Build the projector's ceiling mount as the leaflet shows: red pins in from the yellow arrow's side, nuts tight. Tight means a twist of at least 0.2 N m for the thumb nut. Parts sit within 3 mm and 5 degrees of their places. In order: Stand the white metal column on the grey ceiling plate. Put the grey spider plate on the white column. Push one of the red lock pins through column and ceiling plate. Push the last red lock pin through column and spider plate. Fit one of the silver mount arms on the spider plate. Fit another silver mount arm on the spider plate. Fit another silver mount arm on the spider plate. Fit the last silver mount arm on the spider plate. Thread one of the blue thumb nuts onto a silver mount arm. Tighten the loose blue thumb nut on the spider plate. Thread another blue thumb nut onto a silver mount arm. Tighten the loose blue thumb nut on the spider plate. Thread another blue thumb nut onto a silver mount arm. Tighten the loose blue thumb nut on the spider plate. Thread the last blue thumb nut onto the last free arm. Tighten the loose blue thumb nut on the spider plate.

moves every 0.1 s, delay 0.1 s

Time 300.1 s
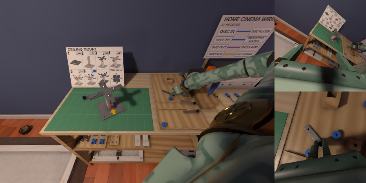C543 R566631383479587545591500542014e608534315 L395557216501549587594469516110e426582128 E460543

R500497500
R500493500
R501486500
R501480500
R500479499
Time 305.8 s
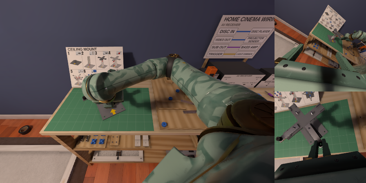C543 R471597334496586551600500508027e536553343 L395557216501549587594469516110e426582128 E460543

hold
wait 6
R501500500499500502500
R501500500497500504500
R502500500495500508500
R502500501494500511500
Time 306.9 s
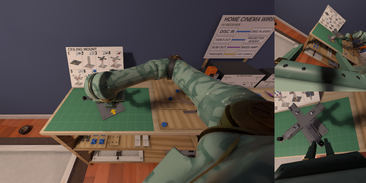C543 R472597334489588547599509508027e540556343 L395557216501549587594469516110e426582128 E460543

R502500501493500512500
R502499501494500511500
R501500500496500508500
R500502500497500505500
R500502500
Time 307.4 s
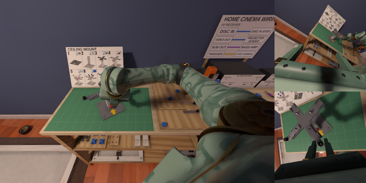C543 R472597335476589540597523506027e550563342 L395557216501549587594469516110e426582128 E460543

hold
hold
R500500500500500500473
hold
hold
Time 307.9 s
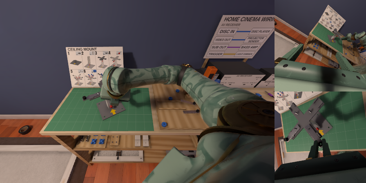C543 R472597335476589539597524506014e550563341 L395557216501549587594469516110e426582128 E460543

hold
R501499500
R501499500501499499500
R501498501501497498500
R502498501501495499500
R503499502501494500500
R503500501502496498500
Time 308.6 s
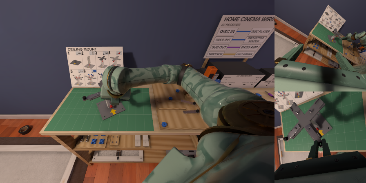C543 R473597335475589539597522511014e552564341 L395557216501549587594469516110e426582128 E460543

R501500500503498496500
R499500500504499494500
R499500499504500493500
R500500499504501493500
R499500499505501494500
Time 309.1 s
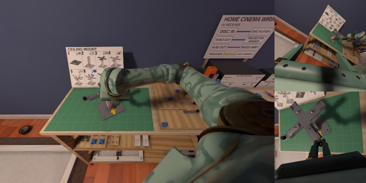C543 R473597335483588545598511515014e546560342 L395557216501549587594469516110e426582127 E460543

R499500499505502494500
R499500499504502494500
R499500499503503495500
R499500499502503497500
R499500499
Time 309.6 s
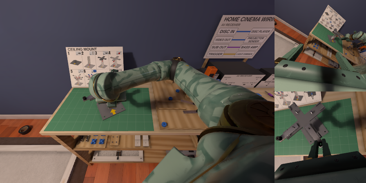C543 R473598335493586551599501512014e538555343 L395557216501549587594469516110e426582128 E460543

hold
R501500500501500500500
Re499503499
hold
hold
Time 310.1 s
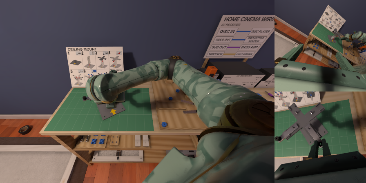C543 R472598335494585552599501511014e538556343 L395557216501549587594469516110e426582128 E460543

R500500500500500500513
hold
hold
hold
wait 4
R500494498
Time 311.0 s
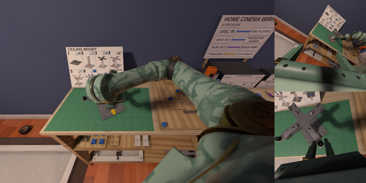C543 R472598335494585552599501511027e538556342 L395557216501549587594469516110e426582128 E460543

R502488497499500500500
R506479498
R514474501498500502500
R527483512496499505500
R539497526495498507503
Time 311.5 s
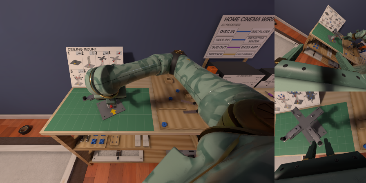C543 R476589335492586550599503511027e546550344 L395557216501549587594469516110e426582128 E460543

R546508538495499507500e577529488
R546511544497501506500
R545512546499503504500
R545511547500504503500
R547512546501505501500
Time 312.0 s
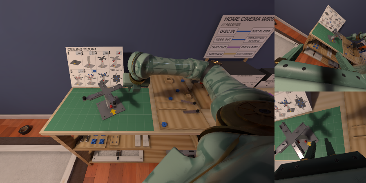C543 R500593356484588544599514509030e583557334 L395557216501549587594469516110e426582128 E460543

R551512543502507499500
R556513536502509497500
R560514528502510495500
R563514516502511493500
R566514503501511493500
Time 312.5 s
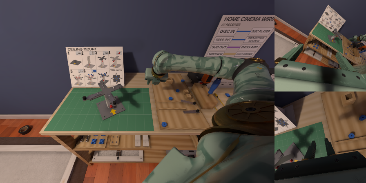C543 R529600375495587549599509495030e602546322 L395557216501549587594469516110e426582127 E460543

R565514488500511493500
R563513476499510494500
R559511469498508496500e521462464
R557511464498507497500e518463461
R555511462499506498500e515465459
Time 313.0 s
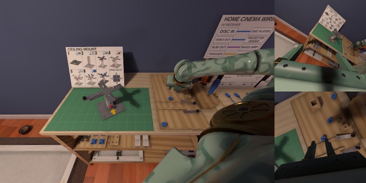C543 R562607365511587547598499478030e614526304 L395557216501549587594469516110e426582128 E460543

R554511462500505499500e511468458
R552510464500504500500e509473457
R549512468500503501500e507481460
R539517477500502501500
R527522486501501501500
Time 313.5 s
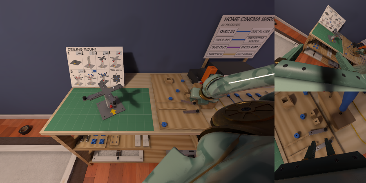C543 R591614345515587547596499471030e618515284 L395557216501549587594469516110e426582128 E460543

R513520494
R504515498
R501507500
R500502500
hold
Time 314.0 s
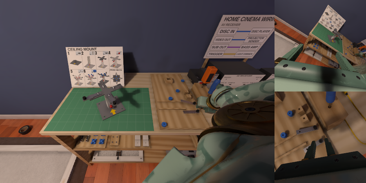C543 R594621344515587548596500471030e619518284 L395557216501549587594469516110e426582128 E460543

hold
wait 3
R501504501500501500500
R501509503
R501516505500501500500
R501520506500502500500
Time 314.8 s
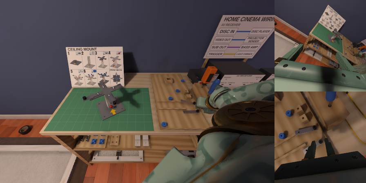C543 R595626345516587547595500469030e620522287 L395557216501549587594469516110e426582128 E460543

R501518505e501517510
R501512503
R500506501
hold
hold
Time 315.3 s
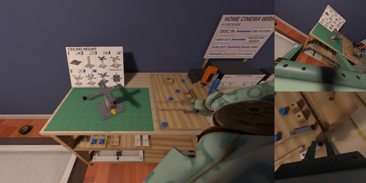C543 R595630346516587547595500468030e620526291 L395557216501549587594469516110e426582128 E460543

R501499500500500500470
hold
R500500500
hold
R500499500
R500495500
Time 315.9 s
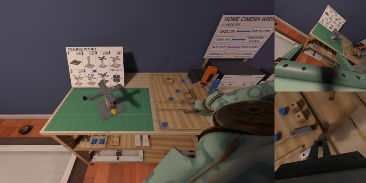C543 R595630346516587547595500468014e620526290 L395557216501549587594469516110e426582127 E460543

R500490500
R500483499
R500478499
R500481500
R500487500
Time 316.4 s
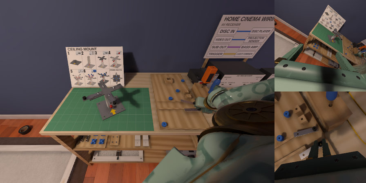C543 R595623346516587547595500468014e619520287 L395557216501549587594469516110e426582128 E460543

hold
R500498501
R500499500
hold
R499499500
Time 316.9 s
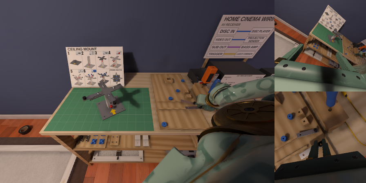C543 R595620346516587547595500468014e619518286 L395557216501549587594469516110e426582127 E460543

R495498502501502502500e502504499
R488497504501505504500e503506500
R477494508502510509500
R465491514503515514500
R454487519503522520500
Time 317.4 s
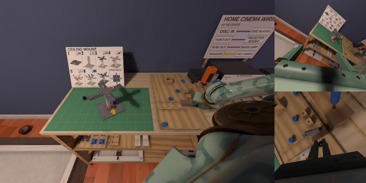C543 R583618351511587548586516452014e620522288 L395557216501549587594469516110e426582128 E460543

R446485521502529526500
R443485519501533530500e497524522
R444485515499535531500e494525523
R447486512496536531500e492521524
R449487511494536531500e489519525
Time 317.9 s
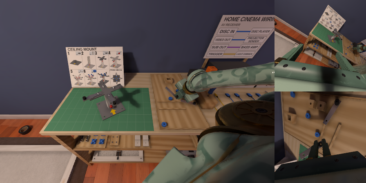C543 R554610360492589546523546414014e617534300 L395557216501549587594469516110e426582128 E460543

R451487511492536530500
R454488509490536529500
R455488508487536528500
R455488508485536527500
R455488508483536525500
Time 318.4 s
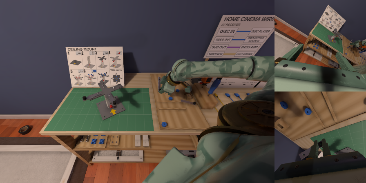C543 R532605364476589539452524416014e609541314 L395557216501549587594469516110e426582128 E460543

R456488508481537524500
R456488507479537522500
R456488507478537521500
R457488507477536519500
R456488507475536517500
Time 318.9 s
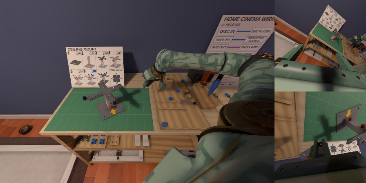C543 R506598369461589524409467475014e596547327 L395557216501549587594469516110e426582127 E460543

R455488507474537514500e464504524
R454487506473537512500
R453486507472536510500
R452487507471536509500
R449486508470537506500
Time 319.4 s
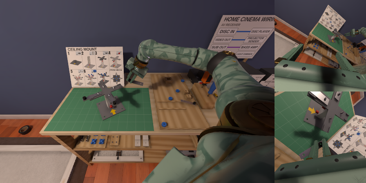C543 R484593372454589507424457548014e575549339 L395557216501549587594469516110e426582127 E460543

R446485509470536504500
R443484510471534501500
R443485510473532499500
R451491509479526498500
R463500507486518498500
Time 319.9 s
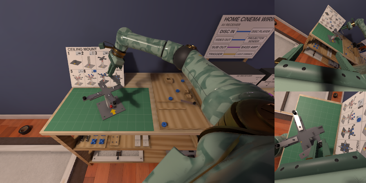C543 R455586377452587490469494595014e542545344 L395557216501549587594469516110e426582127 E460543

R479508505493509499500
R492512503498504500500
R500509502
hold
hold
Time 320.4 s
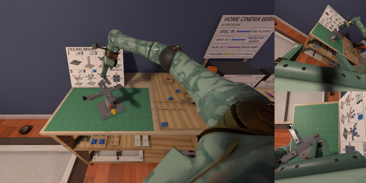C543 R449590379452587488478501597014e534546343 L395557216501549587594469516110e426582127 E460543

hold
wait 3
R495500500
R489501501
R481502503501500500500
R477502504
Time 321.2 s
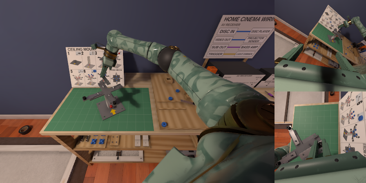C543 R446590379452587488477501597014e528546342 L395557216501549587594469516110e426582127 E460543

R482504503
R490506502
R497505501
hold
hold
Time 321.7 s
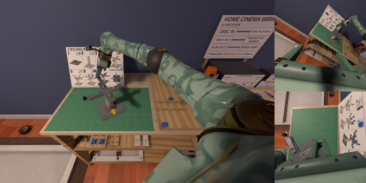C543 R439593380452587489477500597014e520547339 L395557216501549587594469516110e426582127 E460543

hold
R500500500
R500502500
R500504500
R500505500
R500505500
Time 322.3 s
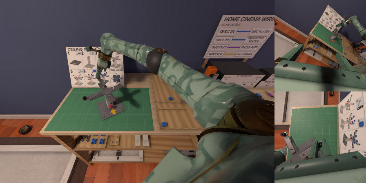C543 R439594381452587489477500597014e520547339 L395557216501549587594469516110e426582127 E460543

R501505500
R501505499
R500505499
R500505500
R500504500
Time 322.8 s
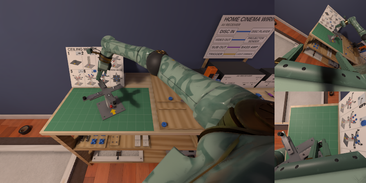C543 R439597381452587489477500597014e520549339 L395557216501549587594469516110e426582127 E460543

R500503500
R501503499
hold
R500501500
hold
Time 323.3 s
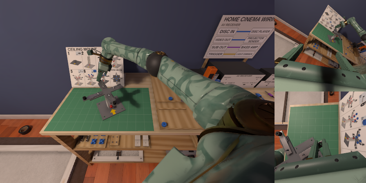C543 R440598381452587489477500597014e520550339 L395557216501549587594469516110e426582128 E460543

hold
hold
R500500500501500501513
hold
hold
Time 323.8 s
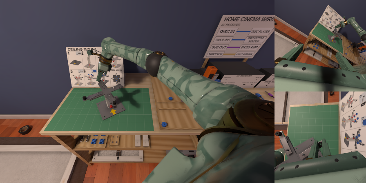C543 R439599381452587489477500597027e520550339 L395557216501549587594469516110e426582128 E460543

hold
R501500500
hold
hold
hold
R501494500
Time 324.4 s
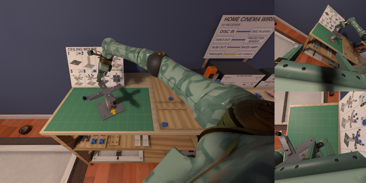C543 R440599381452587489477500597027e521550339 L395557216501549587594469516110e426582128 E460543

R503487500
R510477500504499500500
R520472500509497499503e533483511
R537482499517491497500
R550497496525486495500
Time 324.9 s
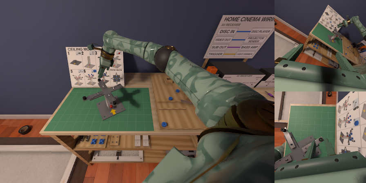C543 R451589381455589502469482593030e535544343 L395557216501549587594469516110e426582128 E460543

R557506495530481492500
R559508495531476488500
R559510494530472484500
R558511494528469481500
R556511495526467478500
